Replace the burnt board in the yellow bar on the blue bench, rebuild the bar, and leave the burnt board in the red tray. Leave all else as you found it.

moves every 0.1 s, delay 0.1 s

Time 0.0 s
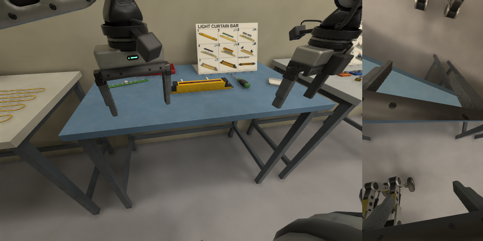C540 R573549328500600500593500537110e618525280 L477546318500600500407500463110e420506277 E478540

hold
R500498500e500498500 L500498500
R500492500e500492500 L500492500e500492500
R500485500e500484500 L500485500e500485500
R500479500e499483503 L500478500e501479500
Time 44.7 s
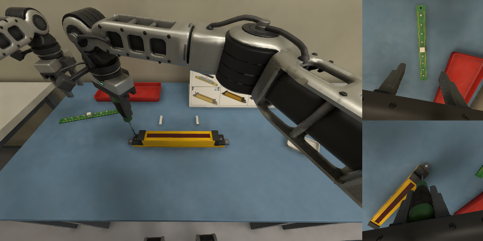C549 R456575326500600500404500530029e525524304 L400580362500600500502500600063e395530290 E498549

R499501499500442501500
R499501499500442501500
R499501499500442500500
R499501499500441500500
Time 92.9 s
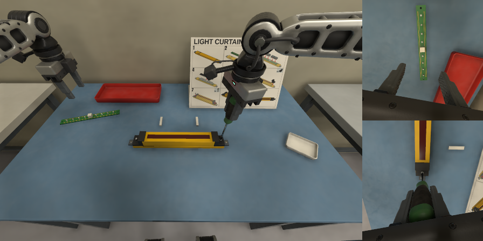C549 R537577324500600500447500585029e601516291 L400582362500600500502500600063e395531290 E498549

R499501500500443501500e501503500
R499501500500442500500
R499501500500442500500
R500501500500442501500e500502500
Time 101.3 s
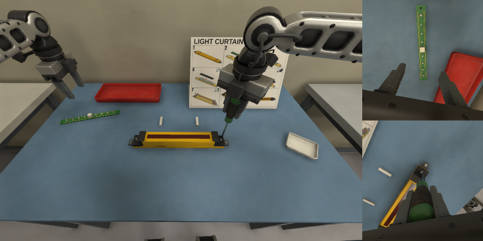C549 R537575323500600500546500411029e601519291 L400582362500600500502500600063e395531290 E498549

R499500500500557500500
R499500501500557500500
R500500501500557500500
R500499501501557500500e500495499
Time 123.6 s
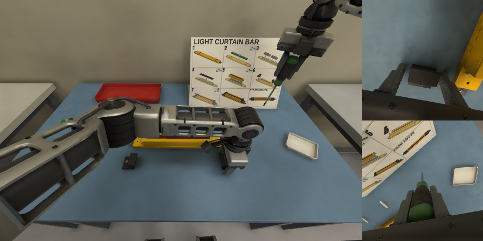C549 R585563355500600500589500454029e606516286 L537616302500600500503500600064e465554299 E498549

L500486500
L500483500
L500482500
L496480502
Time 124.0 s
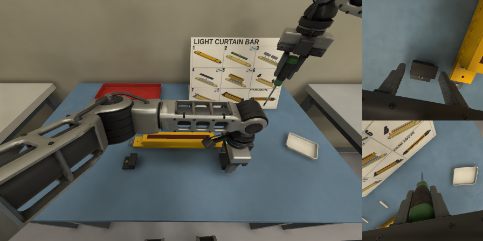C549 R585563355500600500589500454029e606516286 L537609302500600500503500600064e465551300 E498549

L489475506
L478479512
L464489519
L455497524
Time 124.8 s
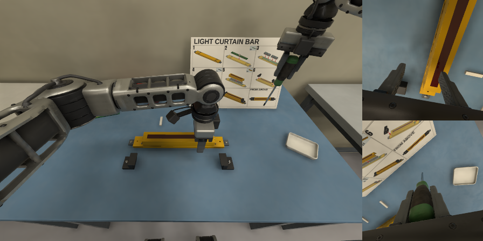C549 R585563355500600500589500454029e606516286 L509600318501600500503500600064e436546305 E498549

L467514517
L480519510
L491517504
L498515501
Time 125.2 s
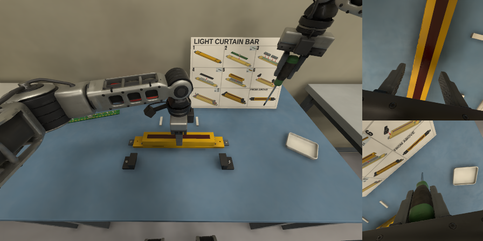C549 R585563355500600500589500454029e606516286 L497606324501600500503500600064e428549303 E498549

L500514500
L501512500
L501510500
L500506500
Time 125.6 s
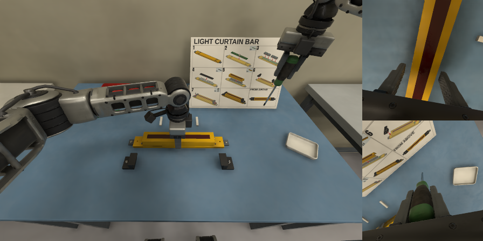C549 R585563355500600500589500454029e606516286 L497612324500600500503500600064e429552302 E498549

hold
hold
L500500500
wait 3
L500500500500500501460
L500500500500500501460
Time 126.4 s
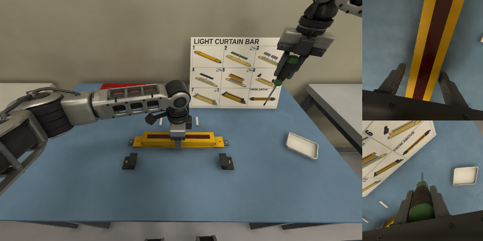C549 R585563355500600500589500454029e606516286 L497612324500600500503500600055e429552302 E498549

L500500500500500500460
L500500500501500500490
L500499500500500500490
L500497500500500500490
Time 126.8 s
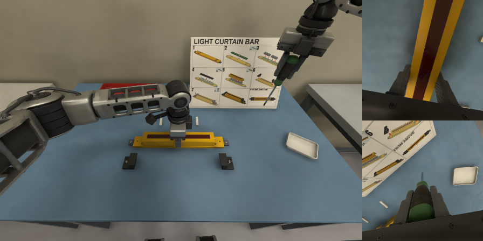C549 R585563355500600500589500454029e606516286 L497612324500600500503500600043e429552302 E498549

L500493500
L500490500
L500489500
L500489500
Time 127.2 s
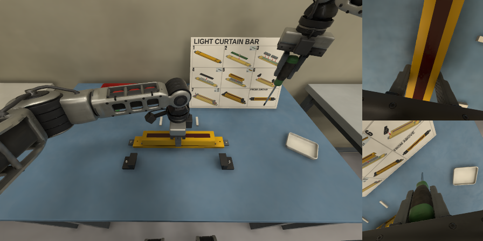C549 R585563355500600500589500454029e606516286 L497609324500600500503500600043e429550302 E498549

L500489500
L500489500
L500488493e496492501
L500486481
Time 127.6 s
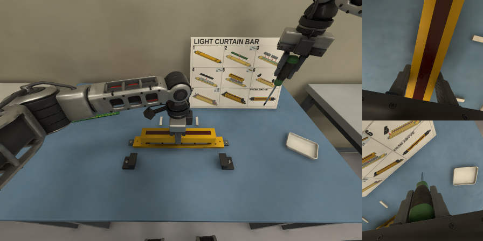C549 R585563355500600500589500454029e606516286 L497605324500600500503500600043e428548303 E498549

L500488466
L500493454
L500498447
L500500445
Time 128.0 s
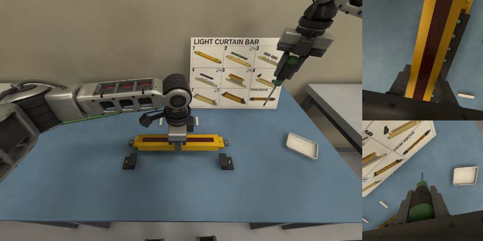C549 R585563355500600500589500454029e606516286 L497601308500600501503499600043e425549302 E498549

L500505451
L500515463499500500500
L500519477
L500516490
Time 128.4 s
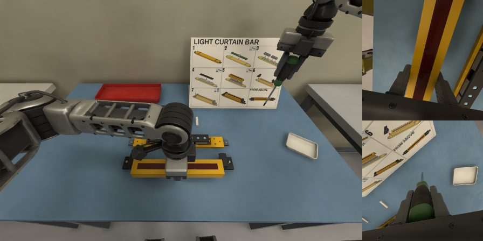C549 R585563355500600500589500454029e606516286 L496607289500600500502500600043e425555300 E498549

L500512497
L500511500
L500511501e499500500
L500511500e499502499
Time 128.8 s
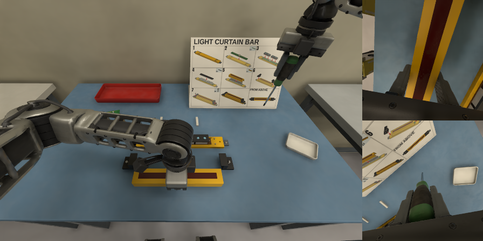C549 R585563355500600500589500454029e606516286 L496612288500600500502500600043e425557299 E498549

L500509500e500504498
L500507500
L500504500
hold
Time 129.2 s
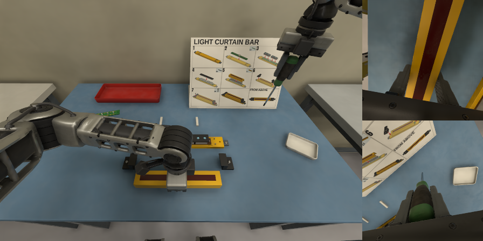C549 R585563355500600500589500454029e606516286 L496616288500600500502500600043e425558299 E498549

hold
hold
L500500500500500500519
hold
hold
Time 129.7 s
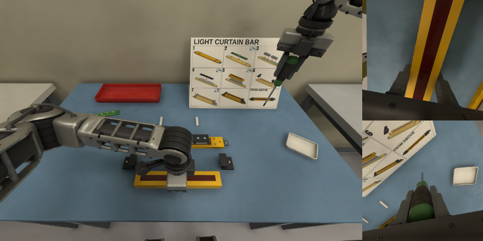C549 R585563355500600500589500454029e606516286 L496616288500600500502500600062e425558299 E498549

hold
L500497500
L500493500
L500487500
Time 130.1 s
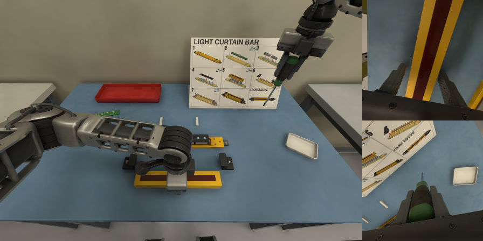C549 R585563355500600500589500454029e606516286 L496614288500600500502500600062e425558299 E498549

L500481499
L500477505
L500477516
L499483530500500500494
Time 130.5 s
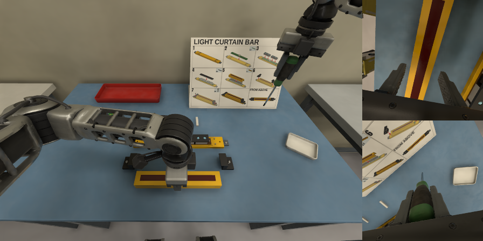C549 R585563355500600500589500454029e606516286 L497604293500600500503500600061e425553301 E498549

L500492544
L500498552500500500497
L501500555
L501504549501500500497
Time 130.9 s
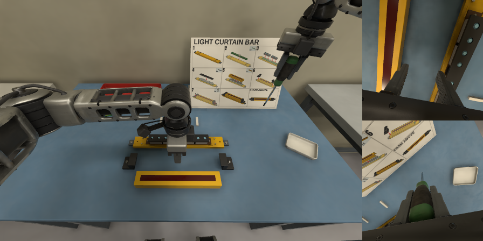C549 R585563355500600500589500454029e606516286 L497603315500600499502501600050e426549302 E498549

L500509540
L500513526
L500513511
L500511502
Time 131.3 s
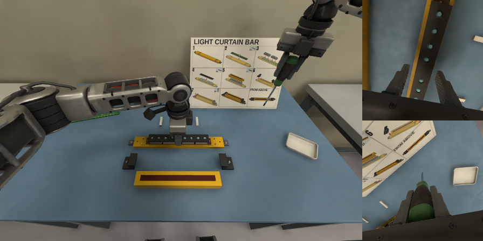C549 R585563355500600500589500454029e606516286 L497608324500600500503500600050e428550303 E498549

L500508500
L500505500500500500500
hold
hold
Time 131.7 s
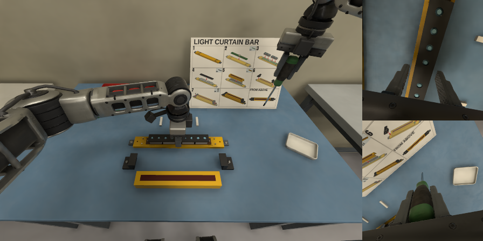C549 R585563355500600500589500454029e606516286 L497610324500600500502500600050e429551302 E498549

hold
L500501500
L500501500500500500460
L500501500500500500460
L500500500500500500462
hold
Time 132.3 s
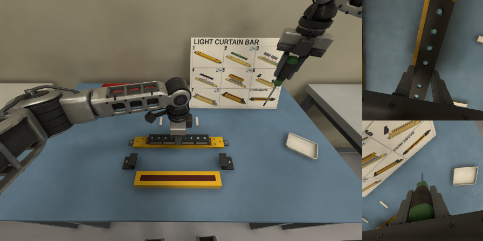C549 R585563355500600500589500454029e606516286 L497610324500600500502500600031e429551302 E498549

hold
L500498500
L500496500
L500494500
L500492501
L500489510
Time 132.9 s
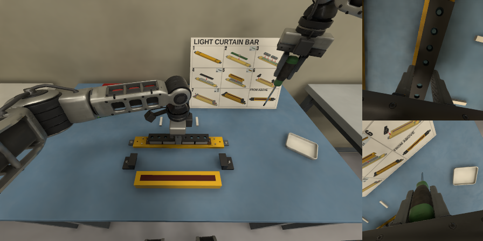C549 R585563355500600500589500454029e606516286 L497609324500600500503500600031e429550303 E498549

L500488522e507489505
L501492534e514489506
L501498543e520493505
L501502546e524495504
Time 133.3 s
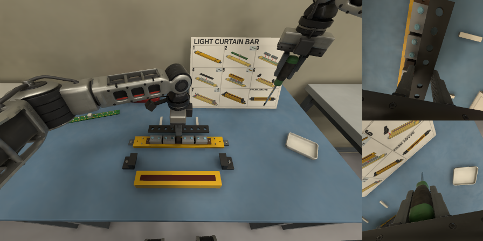C549 R585563355500600500589500454029e606516286 L498605338500600499502501600031e434546305 E498549

L500507543e527497503
L500517530
L500525516
L500523506
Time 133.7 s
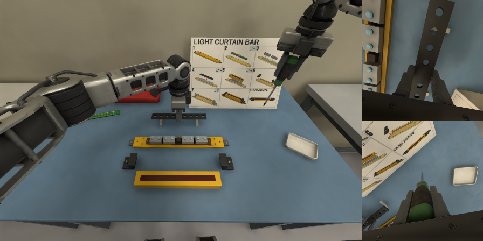C549 R585563355500600500589500454029e606516286 L498610351500600499502501600031e444548305 E498549

L500514501
L500509500
L500506500
L500503500
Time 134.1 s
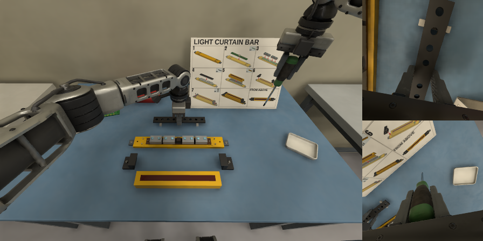C549 R585563355500600500589500454029e606516286 L498616352500600500502500600031e445550304 E498549

hold
hold
L500500500500500500519
hold
hold
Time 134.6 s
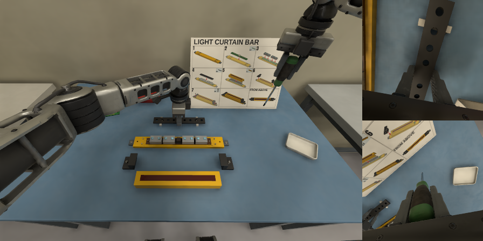C549 R585563355500600500589500454029e606516286 L498616352500600500503500600050e445550304 E498549

hold
L500499500
L500496500
L500493500
L500490500
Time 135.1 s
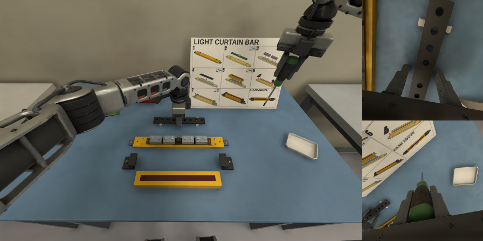C549 R585563355500600500589500454029e606516286 L498615352500600500503500600050e445549304 E498549

L500485499
L501476498
L507475491
L516481480
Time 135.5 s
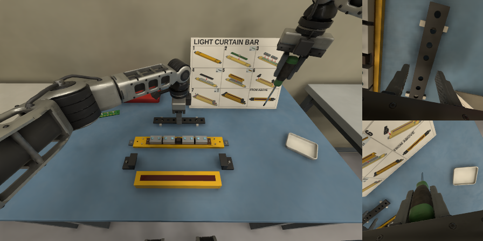C549 R585563355500600500589500454029e606516286 L499606350500600500502500600050e443546305 E498549

L523490470500500500497e500497501
L527496465500500500497e503499500
L528500463
L529500463499500500500
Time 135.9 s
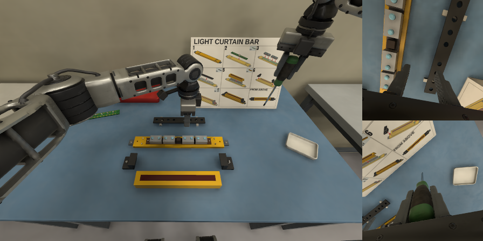C549 R585563355500600500589500454029e606516286 L509603338500600501502499600047e445545305 E498549

L525504467
L520510474
L512515484
L505516493
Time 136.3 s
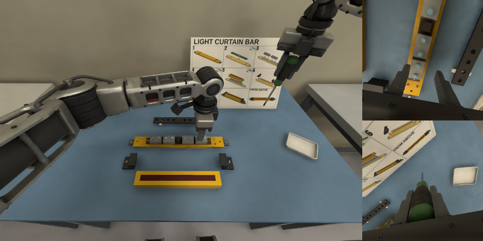C549 R585563355500600500589500454029e606516286 L518606325500600500502500600047e449549304 E498549

L501515499
L500512500
L500508500
hold
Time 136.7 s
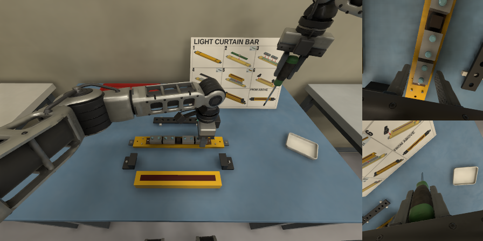C549 R585563355500600500589500454029e606516286 L519612324500600500502500600047e450551303 E498549

hold
hold
hold
L500499500500501500460
L500499500500501500460
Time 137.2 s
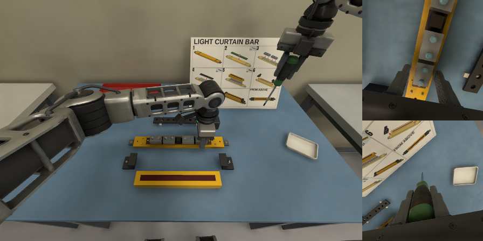C549 R585563355500600500589500454029e606516286 L519612324500600500503500600029e450551303 E498549

L500500500500500500471
hold
L500500500
L500498500
L500495500
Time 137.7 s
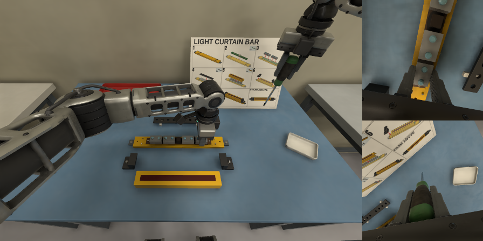C549 R585563355500600500589500454029e606516286 L519612324500600500503500600027e450551303 E498549

L500492500
L500491498
L499489490
L499489480
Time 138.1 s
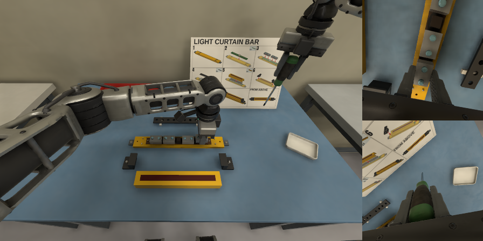C549 R585563355500600500589500454029e606516286 L519607321500600500503500600027e449550304 E498549

L500493468e493498501
L500500460
L500511467500499500500
L500520479
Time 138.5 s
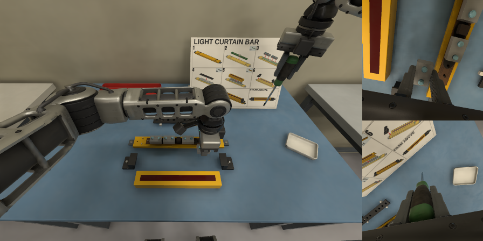C549 R585563355500600500589500454029e606516286 L518608308500600501502499600027e446551304 E498549

L500520490499500500500
L500515497
L500511500
L500508501
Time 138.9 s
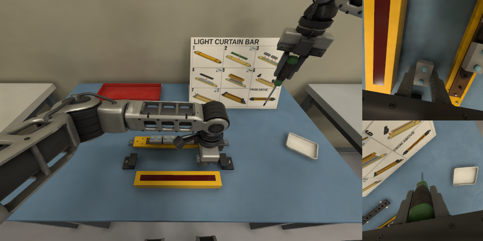C549 R585563355500600500589500454029e606516286 L518615305500600500502500600027e446555302 E498549

hold
hold
hold
L500500500500500500519
